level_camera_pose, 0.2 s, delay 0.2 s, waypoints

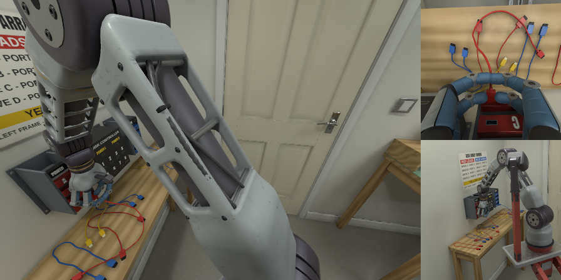R -394 449 346, -8 100 1, -17 0 -98, 0, tips 20 -5 130, 18 4 130, -18 14 131, -18 -14 130. Base. Camera 1414, 0 51 86, 100 0 0
R402612336492600501483500402000t500500500i500500500m500500500r500500500 B500500500

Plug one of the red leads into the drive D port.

R402612336492600501482500402004t499491499i500509499m500500498r500500499
